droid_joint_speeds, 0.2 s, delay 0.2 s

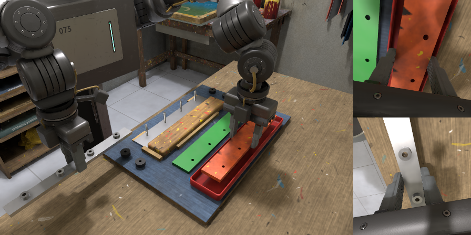R joints 133 29 -126 123 -60 24 -100, 448 -225 90, 0 0 -100, 99 15 0, 27. L joints 116 4 -128 69 -65 37 72, 628 130 60, -1 0 -100, 99 14 -1, 49. Torso joints 558. Camera 904 -340 507, -60 54 -59, 67 74 -2

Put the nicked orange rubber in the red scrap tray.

[0.00, 0.00, 0.00, 0.00, 0.00, 0.00, 0.00, 1.00, -0.01, 0.00, -0.01, -0.01, 0.00, 0.00, -0.01, 0.64, 0.000]
